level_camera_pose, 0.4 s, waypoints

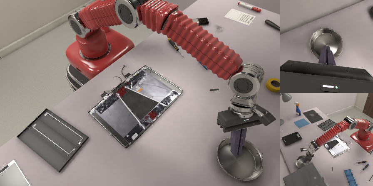R 286 673 221, 9 91 -41, -98 0 -22, 3. Camera 720, -5 82 58, 100 6 0
R572668305509591459402500478003

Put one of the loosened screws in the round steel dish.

R572673304509591459402500479006
